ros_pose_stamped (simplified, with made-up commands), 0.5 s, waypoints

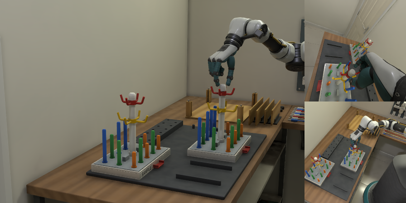R 434 -301 258, 2 12 -99, 89 45 7, 22, tips 15 21 124, 15 72 125, 6 43 73, -10 40 65, -21 39 58. Base. Camera 925 1207 541, -15 -96 -22, -99 16 0
pose: {position: {x: 0.4336, y: -0.3008, z: 0.2582}, orientation: {x: -0.521, y: -0.852, z: -0.055, w: 0.023}}
gripper: {position: 0.0216}
thumb: {thumb_x: 0.0149, thumb_y: 0.0213, thumb_z: 0.1241}
index: {index_x: 0.0154, index_y: 0.0724, index_z: 0.1250}
middle: {middle_x: 0.0063, middle_y: 0.0434, middle_z: 0.0733}
ring: {ring_x: -0.0097, ring_y: 0.0404, ring_z: 0.0646}
little: {little_x: -0.0211, little_y: 0.0393, little_z: 0.0583}
base: {forward: 0.0000, left: 0.0000, turn_left: 0.000}

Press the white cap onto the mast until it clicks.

pose: {position: {x: 0.4575, y: -0.2881, z: 0.2747}, orientation: {x: -0.521, y: -0.852, z: -0.035, w: 0.021}}
gripper: {position: 0.0219}
thumb: {thumb_x: 0.0151, thumb_y: 0.0208, thumb_z: 0.1242}
index: {index_x: 0.0154, index_y: 0.0721, index_z: 0.1249}
middle: {middle_x: 0.0063, middle_y: 0.0435, middle_z: 0.0740}
ring: {ring_x: -0.0097, ring_y: 0.0405, ring_z: 0.0652}
little: {little_x: -0.0211, little_y: 0.0394, little_z: 0.0589}
base: {forward: 0.0001, left: 0.0000, turn_left: 0.000}
